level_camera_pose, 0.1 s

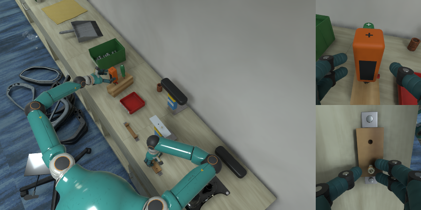R -7 1321 554, 0 100 -1, -80 -1 -59, 19, tips 0 -18 146, 12 18 147, -12 18 147. L -300 1164 1076, 59 46 66, 75 1 -67, 62, tips 0 40 145, 12 -39 147, -12 -39 146. Base. Camera 1355, 1 81 59, 100 -1 0
R498830388500600499420499441019t500500500i500500500m500500500 L425791519559546566575501433062t500500500i500500500m500500500 B500500500

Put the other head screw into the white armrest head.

L427793521559546566575501433062i500499500m500499500
